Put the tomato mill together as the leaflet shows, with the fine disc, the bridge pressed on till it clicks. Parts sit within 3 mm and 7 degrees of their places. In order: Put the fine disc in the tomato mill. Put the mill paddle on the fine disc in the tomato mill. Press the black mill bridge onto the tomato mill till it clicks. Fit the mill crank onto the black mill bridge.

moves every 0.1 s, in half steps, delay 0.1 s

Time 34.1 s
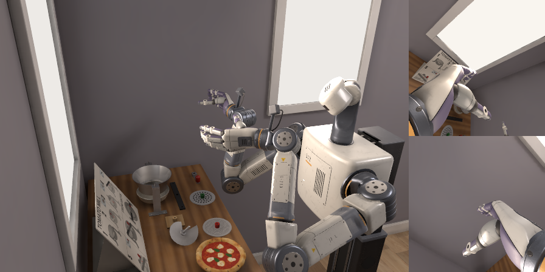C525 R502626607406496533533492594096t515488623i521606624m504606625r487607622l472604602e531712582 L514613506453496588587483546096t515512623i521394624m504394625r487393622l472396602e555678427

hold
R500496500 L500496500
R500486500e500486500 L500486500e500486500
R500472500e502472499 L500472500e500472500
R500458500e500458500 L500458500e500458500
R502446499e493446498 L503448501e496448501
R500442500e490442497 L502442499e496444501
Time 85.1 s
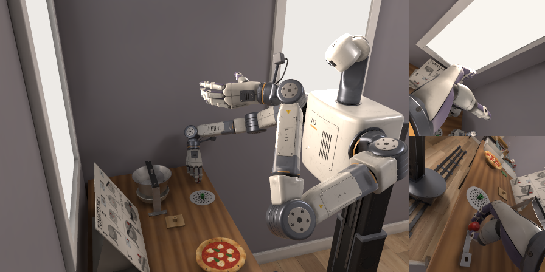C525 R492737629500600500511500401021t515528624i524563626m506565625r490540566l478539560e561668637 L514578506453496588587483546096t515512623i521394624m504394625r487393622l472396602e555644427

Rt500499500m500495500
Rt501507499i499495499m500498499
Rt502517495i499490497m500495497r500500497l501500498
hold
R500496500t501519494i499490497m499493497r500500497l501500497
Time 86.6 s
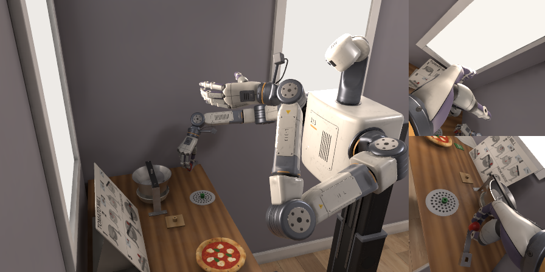C525 R481718625500600501444501417017t514529624i524561625m506562625r490541557l479540552e572660647 L514578506453496588587483546096t515512623i521394624m504394625r487393622l472396602e555644427

R450458484499564503500
R449462483500564500500r500501499l500501499
R449462483500566500500
R446462481500566500500
R447464483498566501500
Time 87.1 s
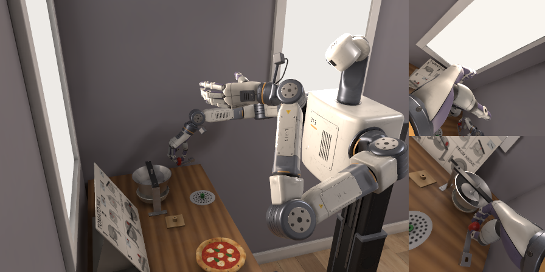C525 R469708621500600501409500459017t514530624i524561625m506562625r490542556l478542551e571655649 L514578506453496588587483546096t515512623i521394624m504394625r487393622l472396602e555644427

R447466483498566501500
R446468481500566500500
R446468481500566500500
R444470482501566502500
R444472482501566502500
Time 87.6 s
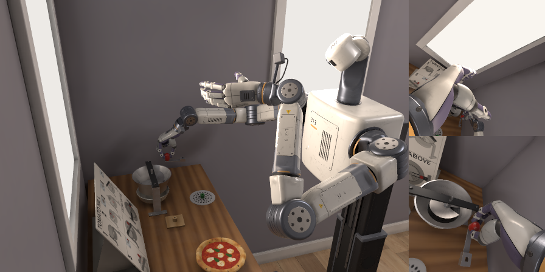C525 R455700617500600500401500514017t514530624i524561625m506562625r490542556l478542551e560660641 L514578506453496588587483546096t515512623i521394624m504394625r487393622l472396602e555644427

R444472480502566499500
R444474480502566499500
R442476481500566500500
R442482481500564500500
R442490481500564500500
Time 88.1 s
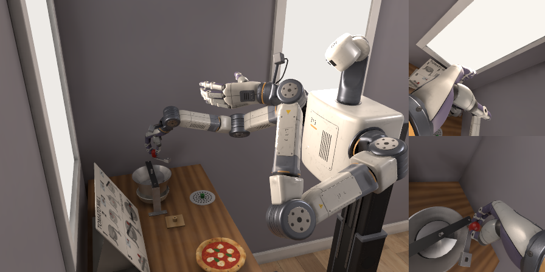C525 R441693612499600500424499565017t514530624i524561625m506562625r490542556l478542551e540665622 L514578506453496588587483546096t515512623i521394624m504394625r487393622l472396602e555643427

R446500481502560499500
R463516486502546499500
R480526492502530499500
R496524500
R500510500500504500500
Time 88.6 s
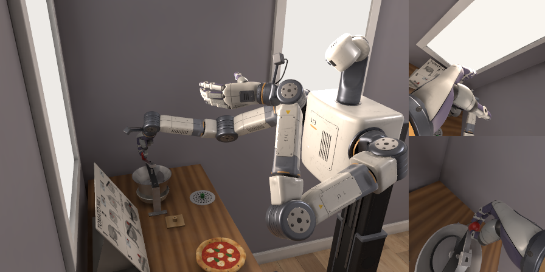C525 R431695609499600501455499589017t514530624i524561625m506562625r490542556l478542551e525660602 L514578505453496588587483546096t515512623i521394624m504394625r487393622l472396602e555644427

hold
hold
hold
hold
R501502502
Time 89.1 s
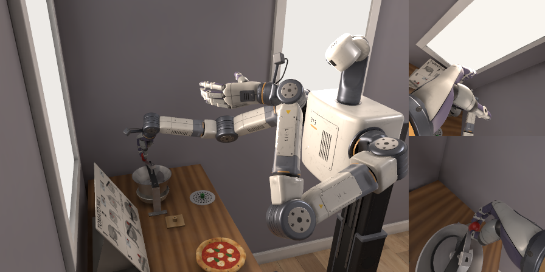C525 R431696609499600501456499590017t514530624i524561625m506562625r490542556l478542551e524660601 L514578506453496588587483546096t515512623i521394624m504394625r487393622l472396602e555644427

R501504504497504499500
R501504504496510500500t504524492i498486495r500501500
R501504504494512502500
R503506503494510502500
R503508503
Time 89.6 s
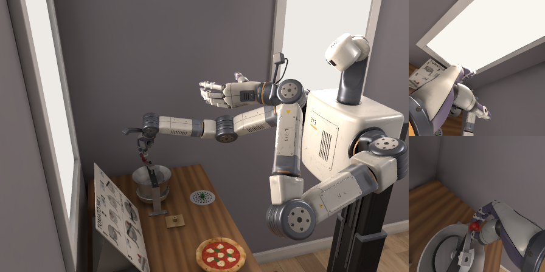C525 R431697609499600498461501592017t515530624i524561625m506562625r490543556l478542551e524660600 L514578506453496588587483546096t515512623i521394624m504394625r487393622l472396602e555644427

R501510502
R500512500
R500512500
R500512500
R500512500
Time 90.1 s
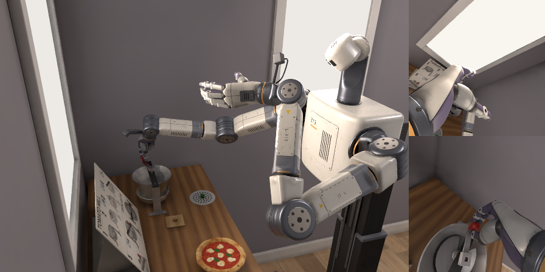C525 R432700610499600497462502593017t515530624i525561625m506562625r490543556l478542551e524661600 L514578506453496588587483546096t515512623i521394624m504394625r487393622l472396602e555644427

R500512500
R500512500
R500512500
hold
R500502500500502500500
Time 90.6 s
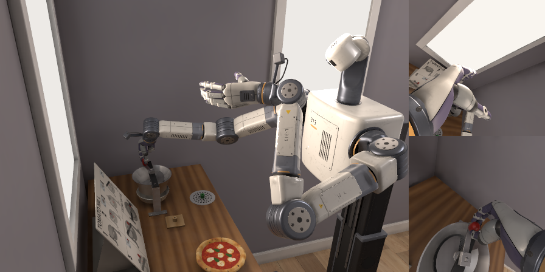C525 R432703610499600497462502593017t515530624i525561625m506562625r490543556l478542551e525661599 L514578506453496588587483546096t515512623i521394624m504394625r487393622l472396602e555644427

R500500500500500500500
hold
R500500500
hold
Ri497485494m500491496
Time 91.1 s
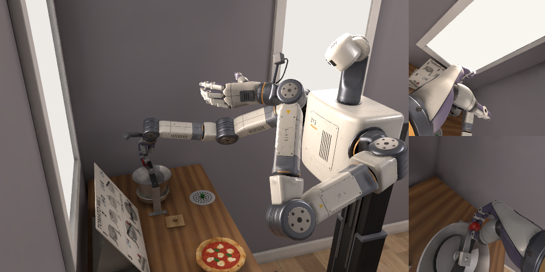C525 R432703610499600497462502593017t515530624i525561625m506562625r490543556l478542551e525662599 L514578506453496588587483546096t515512623i521394624m504394625r487393622l472396602e555644427

hold
R500500500500504500500
R505498502500508500500
R508498504500516500500
R513498506500522500500
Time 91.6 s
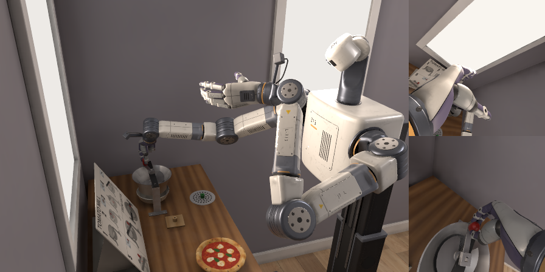C525 R432703610498600497466502594017t515529624i525560625m506562625r490543556l478542551e525661599 L514578506453496588587483546096t515512623i521394624m504394625r487393622l472396602e555644427

R515498507500528500500
R517498506499530498500
R515500505499528498500
R512500504500520500500
R510502503500512500500
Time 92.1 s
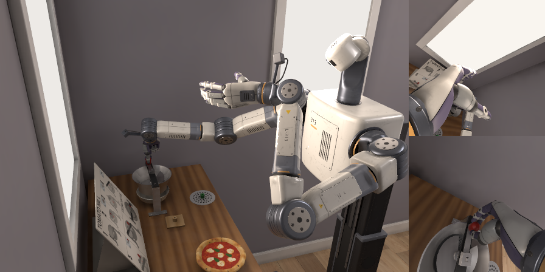C525 R436703612498600497488502599017t515529624i525560625m506562625r490543556l478542551e523660597 L514578506453496588587483546096t515512623i521394624m504394625r487393622l472396602e555644427

R504500500500506500500
hold
hold
hold
hold
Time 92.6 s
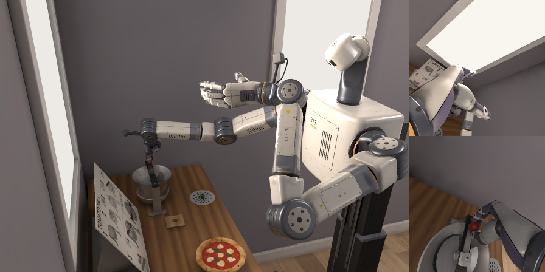C525 R437703612498600498492502600017t515529624i525560625m506562625r490543556l478542551e523660596 L514578506453496588587483546096t515512623i521394624m504394625r487393622l472396602e555644427

R500502500t503515496i497491497m500495498
Rt500503500i500498500m500499500
Rt500498500i500502500m500502500
R502496499t500497500i501504500m500504500
R500480500t500493500i500509500m500508500r500499501l500499501
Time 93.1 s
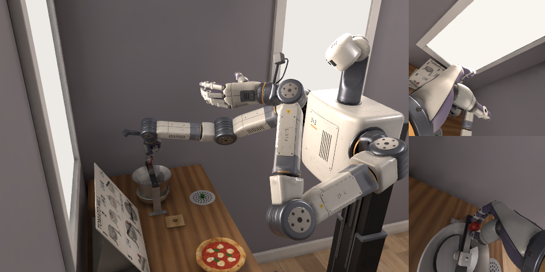C525 R437703612498600498492502600021t515527625i525562626m507563625r490543556l478542551e523660596 L514578506453496588587483546096t515512623i521394624m504394625r487393622l472396602e555644427

R500460500t500488500i500515500m500514500r500500503
R503442501500492504500t500491500i499512500m500511500r500499504l501498505
R509434501500482511500t500496500i499506500m500506500r500497505l501499504
R513432501499474515500r500498506l501498504
R517436500496468518500l500499505
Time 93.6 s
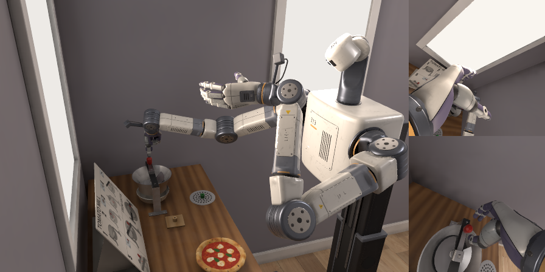C525 R437691612493600497484502599045t515517625i524577626m507577625r490541561l478540555e524660600 L514578505453496588587483546096t515512623i521394624m504394625r487393622l472396602e555644427

R519438499496466518500r500501503
R518442498495468517500r500500502e538510556
R516452496495474515500e530502547
R512464498495480510500
R508482497
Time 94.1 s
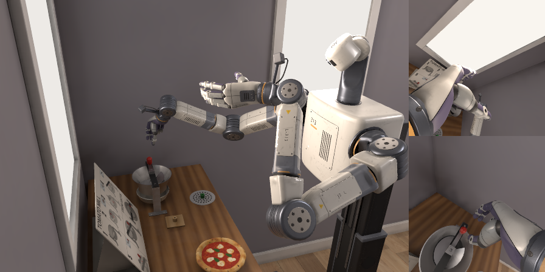C525 R441677611481598490459501591044t515518625i524576626m507577625r490540566l478539559e533664614 L514578506453496588587483546096t515512623i521394624m504394625r487393622l472396602e555644427

R502494499498496501500
hold
hold
R500500500
hold
hold
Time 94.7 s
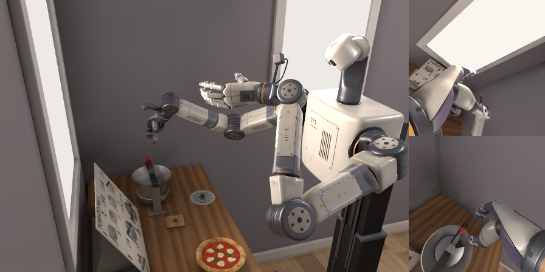C525 R442675611480597489457502590044t515518625i524576626m507577625r490540566l478539559e535664616 L514578506453496588587483546096t515512623i521394624m504394625r487393622l472396602e555644427

hold
hold
hold
hold
hold
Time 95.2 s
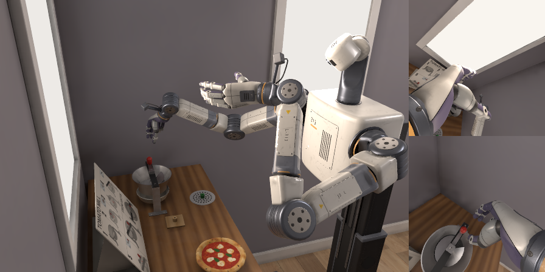C525 R442675611480597489457502590044t515518625i524576626m507577625r490540566l478539559e535664616 L514578506453496588587483546096t515512623i521394624m504394625r487393622l472396602e555644427

hold
hold
hold
hold
hold
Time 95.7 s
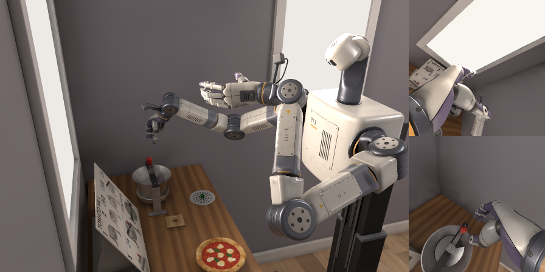C525 R442675611480597489457502590044t515518625i524576626m507577625r490540566l478539559e535664616 L514578506453496588587483546096t515512623i521394624m504394625r487393622l472396602e555644427

done
